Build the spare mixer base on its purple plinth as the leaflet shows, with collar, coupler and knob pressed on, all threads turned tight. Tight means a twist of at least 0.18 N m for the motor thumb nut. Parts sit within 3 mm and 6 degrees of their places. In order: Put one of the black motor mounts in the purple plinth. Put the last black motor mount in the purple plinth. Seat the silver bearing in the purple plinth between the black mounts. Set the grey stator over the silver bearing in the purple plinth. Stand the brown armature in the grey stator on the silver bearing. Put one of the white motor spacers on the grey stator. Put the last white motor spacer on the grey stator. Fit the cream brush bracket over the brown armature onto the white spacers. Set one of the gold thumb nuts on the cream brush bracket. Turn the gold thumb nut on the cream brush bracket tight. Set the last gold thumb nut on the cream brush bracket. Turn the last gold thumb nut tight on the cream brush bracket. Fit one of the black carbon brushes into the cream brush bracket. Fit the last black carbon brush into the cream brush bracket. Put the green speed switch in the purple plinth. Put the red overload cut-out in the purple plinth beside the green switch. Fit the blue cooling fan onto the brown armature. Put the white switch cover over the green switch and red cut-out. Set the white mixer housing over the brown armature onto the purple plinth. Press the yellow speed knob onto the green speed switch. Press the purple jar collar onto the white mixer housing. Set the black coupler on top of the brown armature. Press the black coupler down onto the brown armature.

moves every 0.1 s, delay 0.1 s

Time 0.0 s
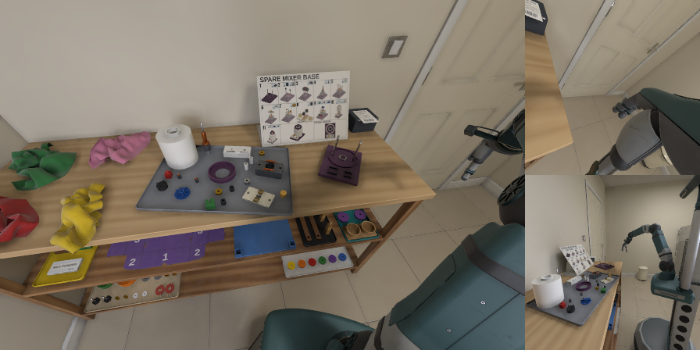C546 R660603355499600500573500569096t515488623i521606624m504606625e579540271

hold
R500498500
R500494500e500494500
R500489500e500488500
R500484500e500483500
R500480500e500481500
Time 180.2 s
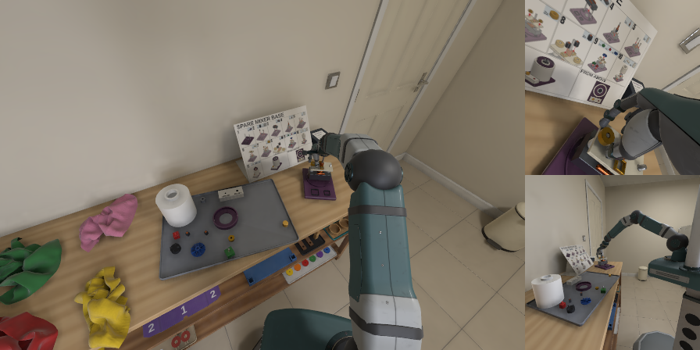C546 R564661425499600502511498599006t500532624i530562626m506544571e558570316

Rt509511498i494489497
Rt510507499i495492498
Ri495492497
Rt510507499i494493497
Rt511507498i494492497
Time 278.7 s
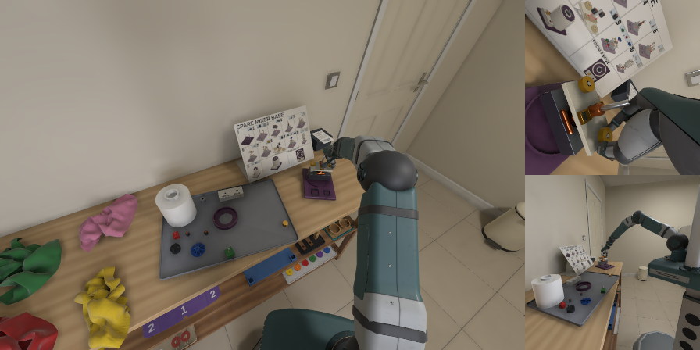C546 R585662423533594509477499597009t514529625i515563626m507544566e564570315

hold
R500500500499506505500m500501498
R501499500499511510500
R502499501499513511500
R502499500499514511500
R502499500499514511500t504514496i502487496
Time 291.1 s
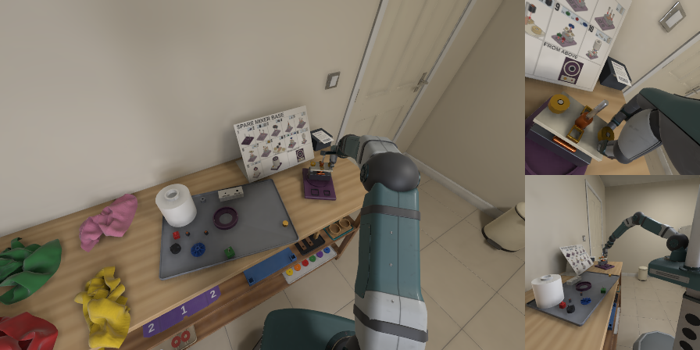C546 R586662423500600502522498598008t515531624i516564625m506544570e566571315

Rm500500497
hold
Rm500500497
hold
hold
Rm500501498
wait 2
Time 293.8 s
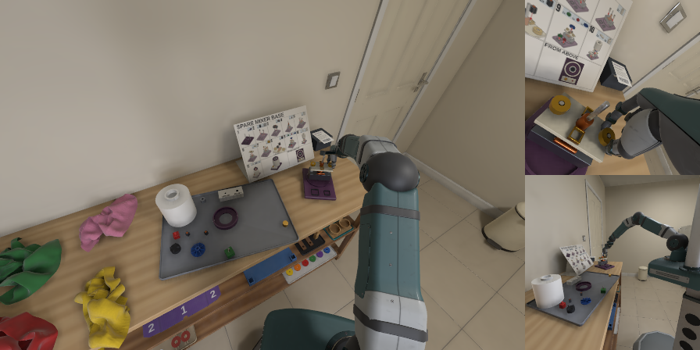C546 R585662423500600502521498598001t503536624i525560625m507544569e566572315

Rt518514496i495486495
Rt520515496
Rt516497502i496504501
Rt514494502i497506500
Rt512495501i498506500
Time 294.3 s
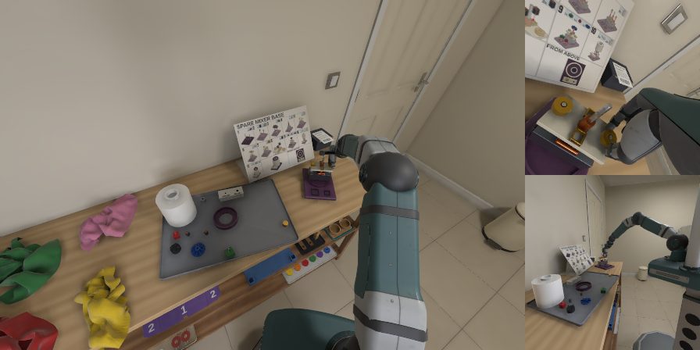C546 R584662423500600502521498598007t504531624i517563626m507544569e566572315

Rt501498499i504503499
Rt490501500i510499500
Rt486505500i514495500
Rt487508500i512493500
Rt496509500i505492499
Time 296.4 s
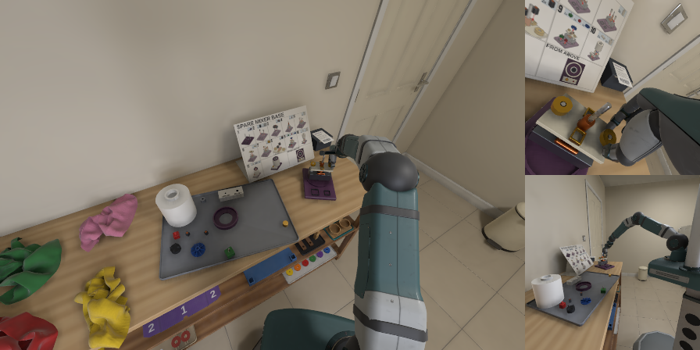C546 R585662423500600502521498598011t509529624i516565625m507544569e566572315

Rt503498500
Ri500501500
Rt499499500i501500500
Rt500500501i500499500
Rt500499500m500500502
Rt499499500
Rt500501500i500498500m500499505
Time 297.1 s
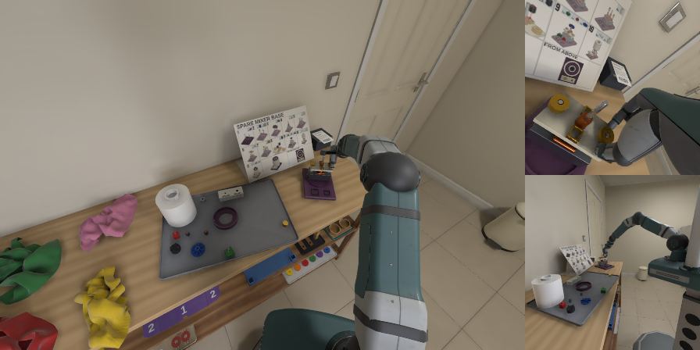C546 R585662423500600502521498598015t516526625i515568625m507544570e566571315

R500490500t500505499i500496499m500499503
R500476500t500501500i500499500m500500503
R498462499
R495453497500499500500
R483459491500496499500
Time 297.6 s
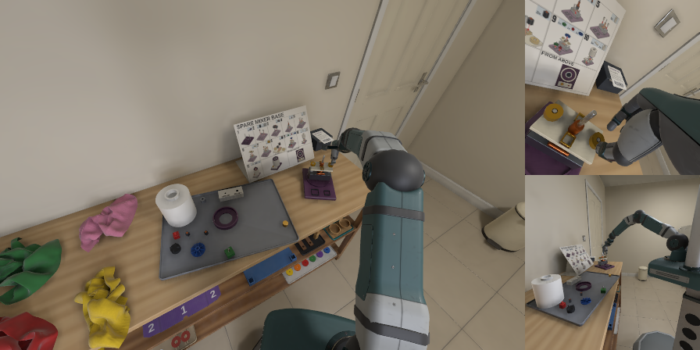C546 R585652423500600502521498598012t516528624i515567625m507544574e565567312

R469474483500494499500
R459490478499492498500
R454503476499490498500
R453511475500490498500
R453513475500490498500
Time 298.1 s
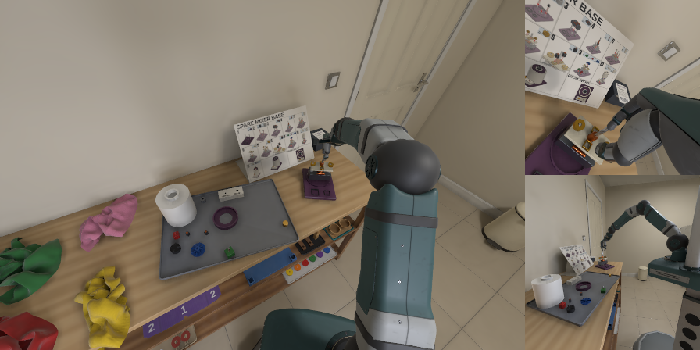C546 R569641414503600502509498600013t515527624i515567625m507544575e558555303

R452512476499490498500
R452512476499490499500
R452512475500489498500
R452512475500489498500
R452512475500489498500
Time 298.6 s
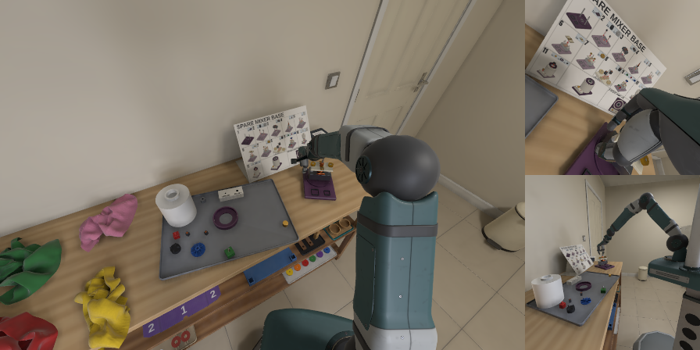C546 R544648400506600503489497599013t515527624i515567625m507544575e549548296

R452512476500488498500
R452512475500488498500
R451512475500488499500
R451512475501488499500
R452512475501488499500
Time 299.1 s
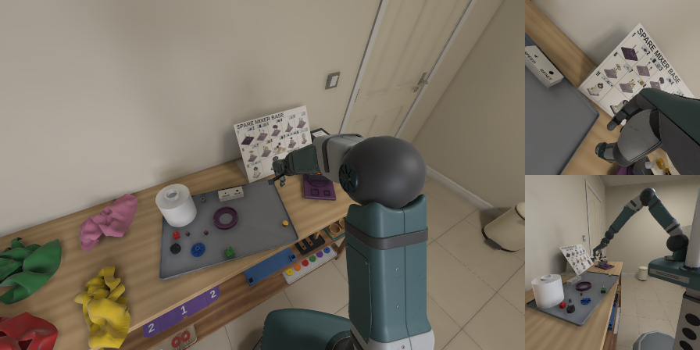C546 R519654387509599506467498594013t515527624i515567625m507544575e541546292

R452512474500487498500
R452512474500487498500
R451512474501487499500
R452511474501487499500
R452512474501487499500
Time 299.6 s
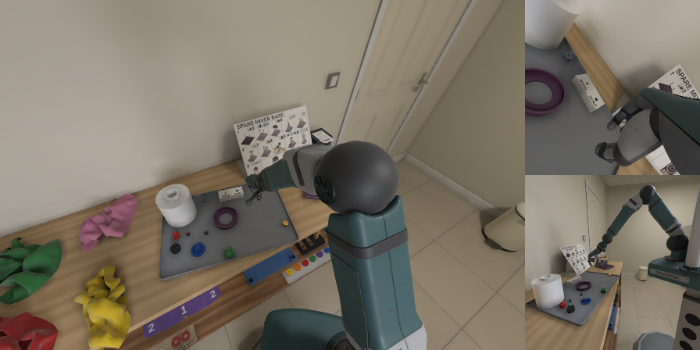C546 R496660376510599509447498585013t515527624i515567625m507544575e531547290

R452512474501487499500
R452512473501487499500
R452512474501487499500
R452512474501487499500
R452512473501487499500
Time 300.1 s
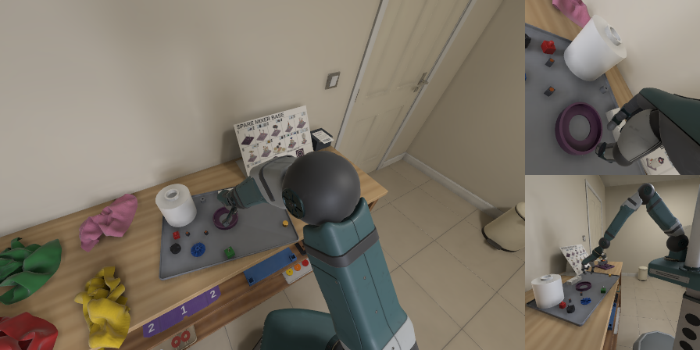C546 R469667361510598514426498568013t515527624i515567625m507544575e520550288

R456512475501488499500
R461512478501490499500
R470512483501492500500
R480513488501495500500
R489509493
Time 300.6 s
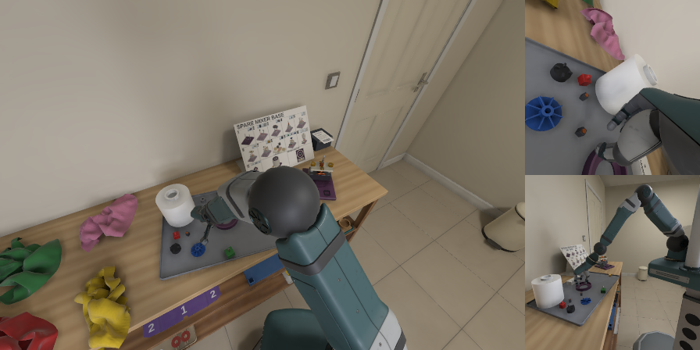C546 R447674350510598518414499551013t515527624i515567625m507544575e509555287

hold
hold
R500500499500500500500
hold
R500509501
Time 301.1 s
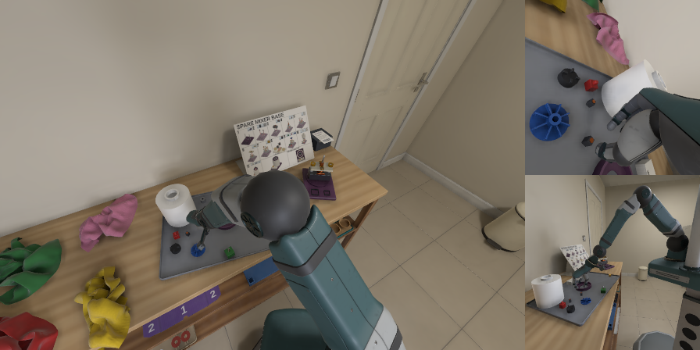C546 R444677348509598519413498549013t515527624i515567625m507544575e507557287

R500520503499502501500
R500525503
R499522502
R500513500
R501505500
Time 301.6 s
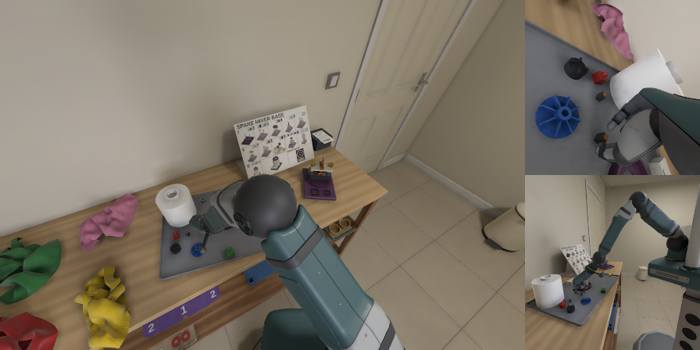C546 R444687349509598518414498551013t515527624i515567625m507544575e503563291

hold
R500500500
Rt500502500i500498500
Rt500504500i500496500
Rt500504500i500496500
Rt500504500i500495500
Rt499504500i500495500
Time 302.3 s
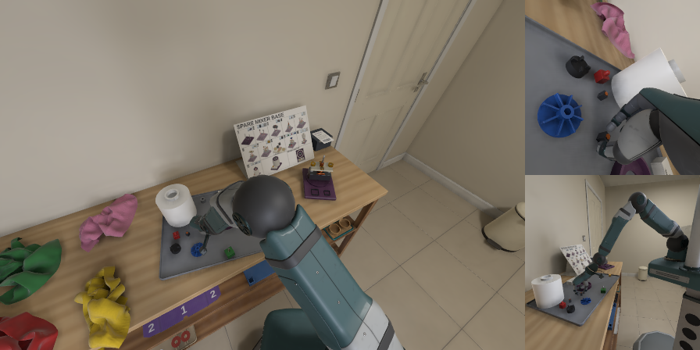C546 R444687349508598518414498551009t516530624i516564625m507544575e503564292

Rt499504500i500495500
Rt500504500i501495500
Rt500504500i501495500
Rt501503499i501497499m500500499
Rt501507497i501493497m500500497
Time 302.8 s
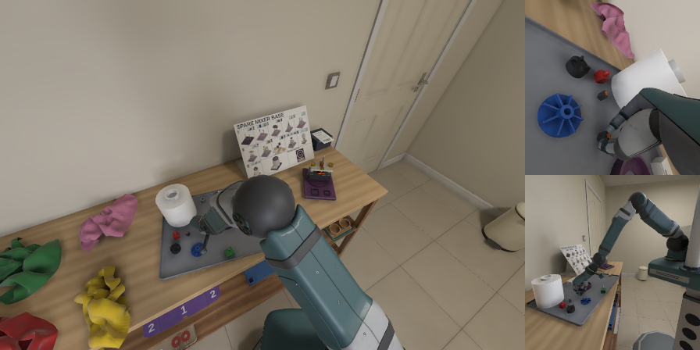C546 R444687349508598518414498551002t515534625i516559626m507544575e503564292

Rt501510496i501490496
Rm500500497
Rt501510497m500500497
Rm500500497
Rm500500497
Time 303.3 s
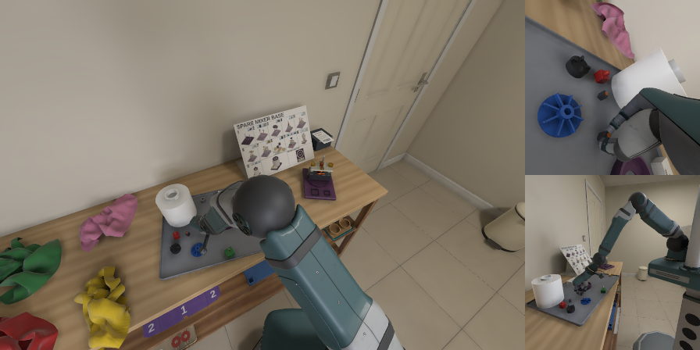C546 R444687349508598518414498551000t515535624i516557625m507544571e503564292

hold
R503490501500501500500m500500497
R507478502
R520474505500503500500m500500497
R535476511500506500500
R545483515499509500500m500500497
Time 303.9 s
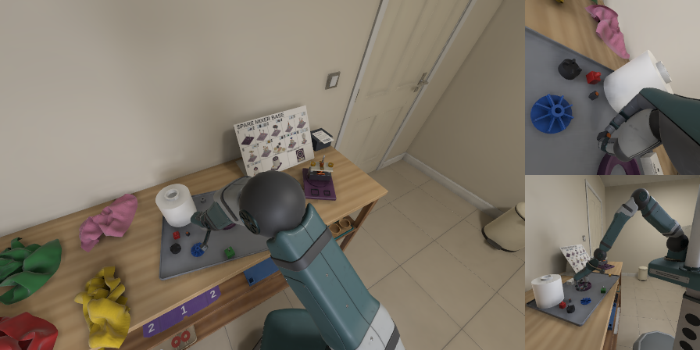C546 R446681350509598518415498552001t515535624i516557625m507544566e507558290

R550491516499510500500
R551495517500510500500
R551495518500510500500
R552495518500510499500
R553495517500511499500
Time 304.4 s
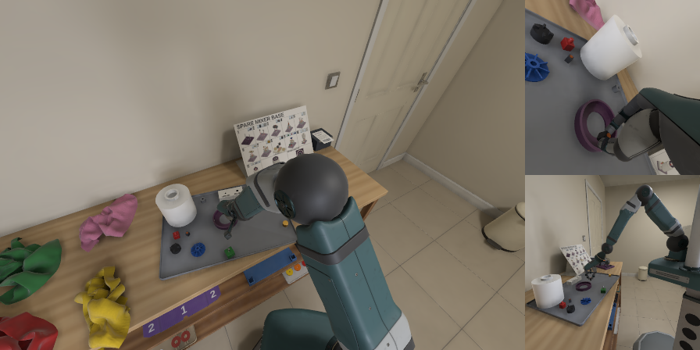C546 R474674358511598516426498567001t515535624i516557625m507544563e520551290

R553495517500511500500
R553495518500511500500
R553495517500511499500
R553495517500511499500
R553495517500512500500
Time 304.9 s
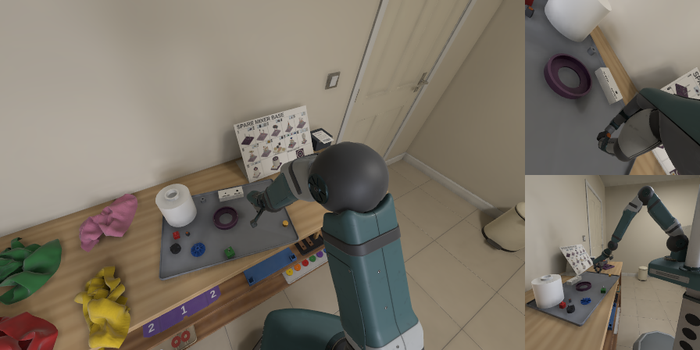C546 R501672366515598513442498581001t515535624i516557625m507544563e532548291

R553495517500512500500
R553495517500511499500
R553495517500511499500
R553495516500511500500
R553495516500511500500
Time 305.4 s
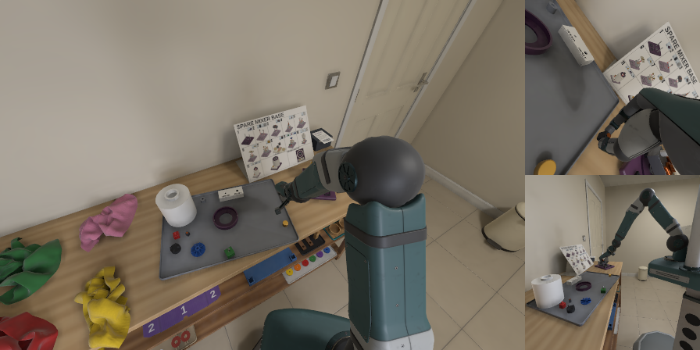C546 R529669375517598509461498592001t515535624i516557625m507544563e543547293

R553495516500511500500
R553495517500511500500
R553496516500510499500
R553495516501510499500
R553494514501510500500
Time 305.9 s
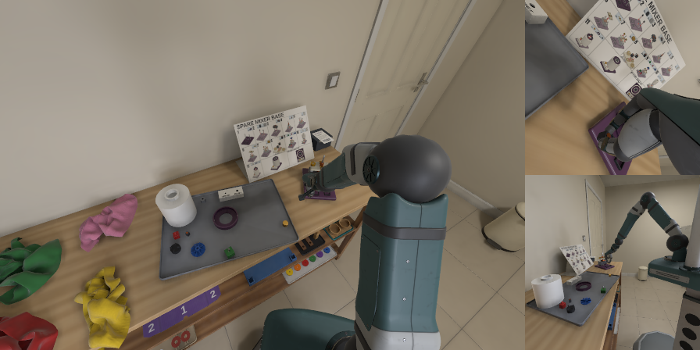C546 R553667383518598505479499598001t515535624i516557625m507544563e553548295

R554495509500510500500
R554495500500510500500
R553494490500510499500
R549494479500510499500
R545495471500510500500
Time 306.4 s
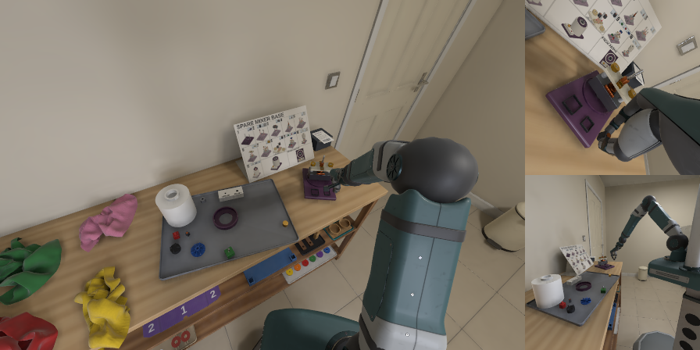C546 R584664386519598502499499600001t515535624i516557625m507544563e563549295

R543495467500510500500
R543495466500510499500
R543495465500510499500
R543495465500511500500
R543495466500511500500
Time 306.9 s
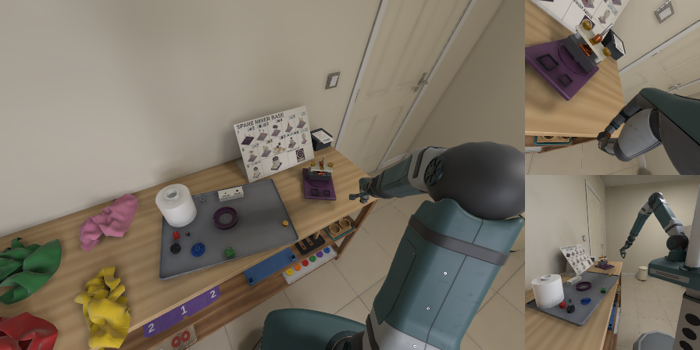C546 R605661370519598499516498599001t515535624i516557625m507544563e570544286

R543495466499511500500
R544495465499511500500
R543495465500511500500
R543495465500512499500
R544495465500512499500
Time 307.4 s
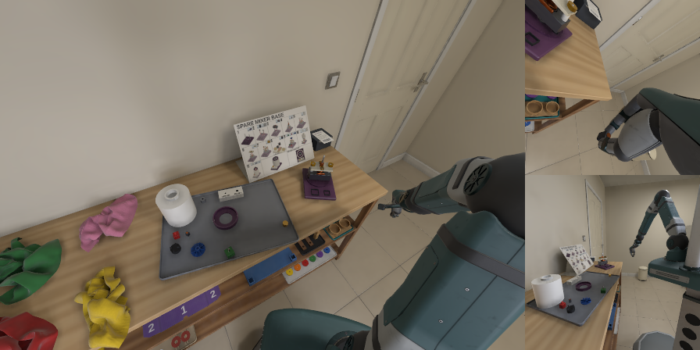C546 R629658350518598494539498592001t515535624i516557625m507544563e575542277

R544495465499511500500
R543495465499511500500
R542495465500511500500
R542495465500511499500
R530497474500508499500
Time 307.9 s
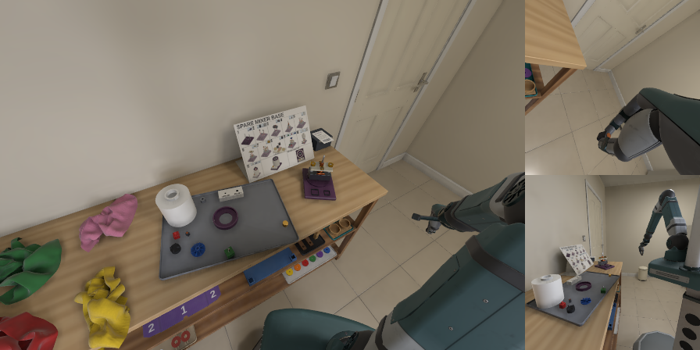C546 R649656334517598491556498583001t515535624i516557625m507544563e581541271

R514499488
hold
hold
hold
hold
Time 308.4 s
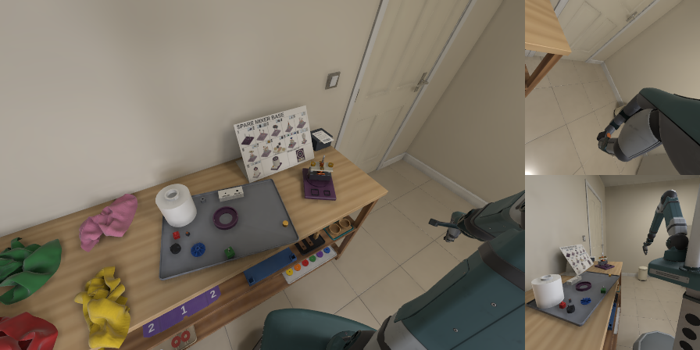C546 R659655325517598489563498577001t515535624i516557625m507544563e584541269

R517497485499505500500
R535495470499509500500
R542495464500511500500
R542495465500511500500
R540494466500510500500
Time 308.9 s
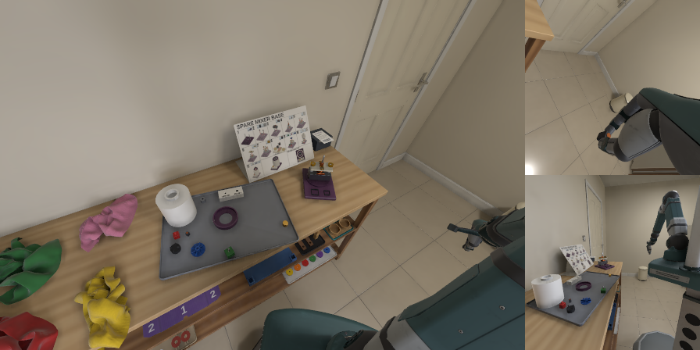C546 R670653315515598487571498570001t515535624i516557625m507544563e588543266

R538495467499509500500
R533496472499507499500
R526497478500505499500
R514498487500503499500
hold
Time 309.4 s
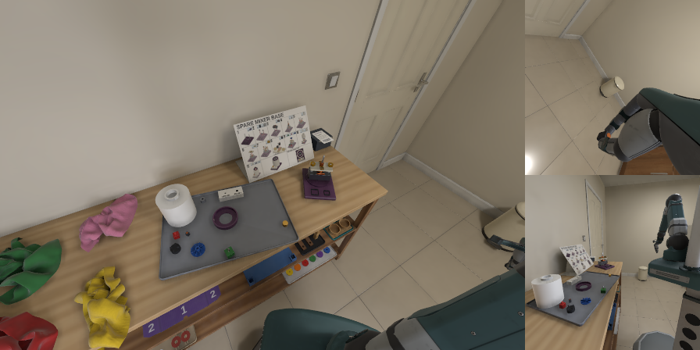C546 R688651300513598485581499559001t515535624i516557625m507544563e595546262

hold
hold
B500500501
B500500504
B500500509
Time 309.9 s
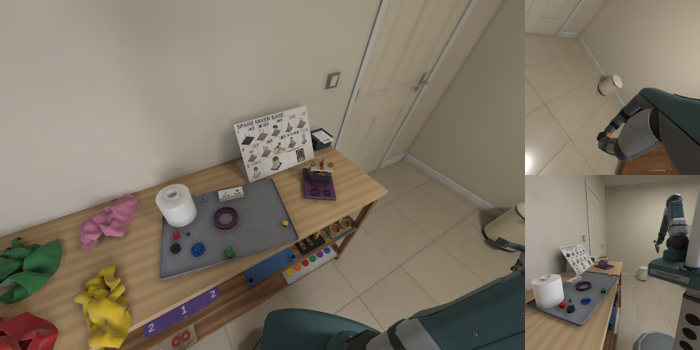C546 R690651299513598485581498558001t515535624i516557625m507544563e596546261

B500500515
B500500520
B500500524
B500500528
B500500533
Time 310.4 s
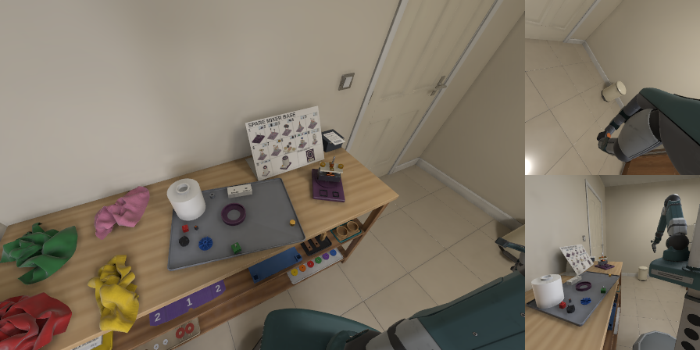C546 R690651299513598485581498558001t515535624i516557625m507544563e596546261

R500500501 B500500538
B500500542
B500500546
R499500500 B500500550
Ri502490496m500501500 B500500554
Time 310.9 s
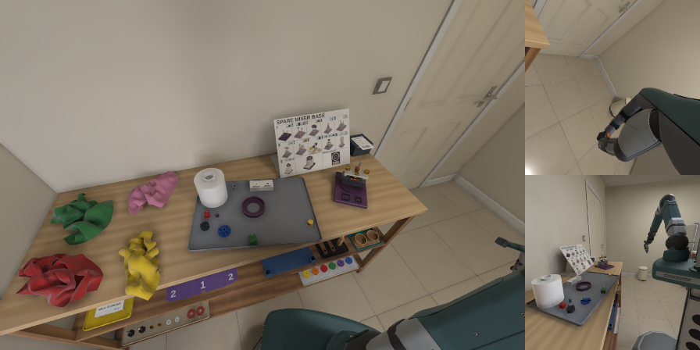C546 R690651299513598485581498558001t515535624i516557625m507544563e596546261

B500500558
B500500561
B500500564
B500500568
B500500571
